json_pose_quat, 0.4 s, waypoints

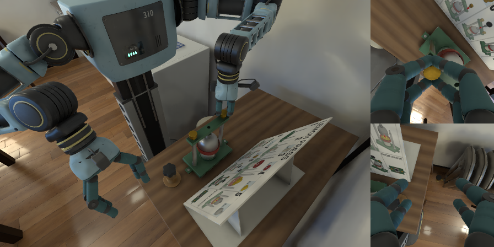R 444 -277 260, 49 10 -86, 20 -98 0, 69, tips 19 -43 131, 19 42 131, -19 43 131, -19 -42 131. L 392 105 205, 0 0 -100, 66 -75 0, 0, tips 19 4 129, 19 -5 130, -19 -5 130, -19 4 130. Base. Camera 655 -251 620, -56 40 -73, 64 76 -7
{"right": {"position": [0.444, -0.277, 0.260], "rotation": [0.025, -0.961, -0.096, -0.259], "gripper": 0.069, "thumb": [0.019, -0.043, 0.131], "index": [0.019, 0.042, 0.131], "middle": [-0.019, 0.043, 0.131], "ring": [-0.019, -0.042, 0.131]}, "left": {"position": [0.392, 0.105, 0.205], "rotation": [0.001, -0.937, -0.350, 0.000], "gripper": 0.000, "thumb": [0.019, 0.004, 0.129], "index": [0.019, -0.005, 0.130], "middle": [-0.019, -0.005, 0.130], "ring": [-0.019, 0.004, 0.130]}, "base": [0.000, 0.000, 0.000]}

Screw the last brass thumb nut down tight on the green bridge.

{"right": {"index": [0.019, 0.043, 0.131], "ring": [-0.019, -0.043, 0.131]}, "left": {"position": [0.392, 0.104, 0.205], "rotation": [-0.001, -0.987, 0.159, 0.000], "thumb": [0.018, -0.023, 0.110], "index": [0.019, 0.035, 0.095], "middle": [-0.019, 0.033, 0.096], "ring": [-0.019, -0.035, 0.094]}}
